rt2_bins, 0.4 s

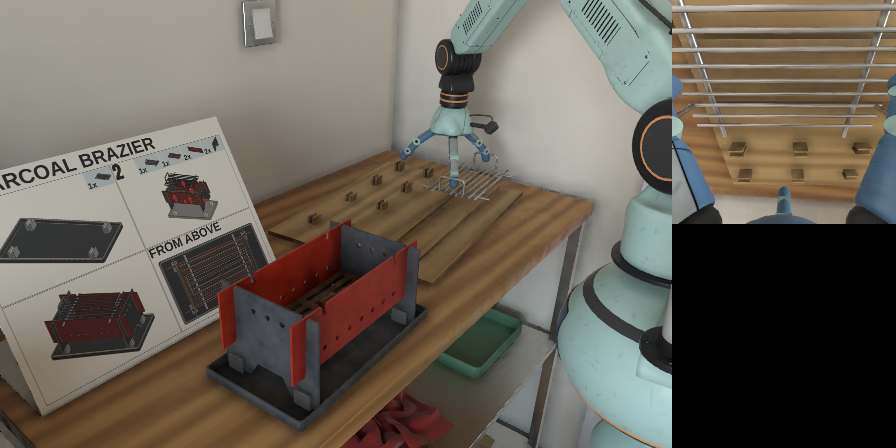R 494 -292 69, 0 0 -100, 41 91 0, 142, tips 0 -107 129, 95 54 130, -95 55 129. Base. Camera -95 831 525, 57 -70 -43, -77 -63 1

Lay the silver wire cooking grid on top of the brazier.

0 125 148 134 128 128 128 0 128 127 126 128 129 127 128 128 128 128 128 128
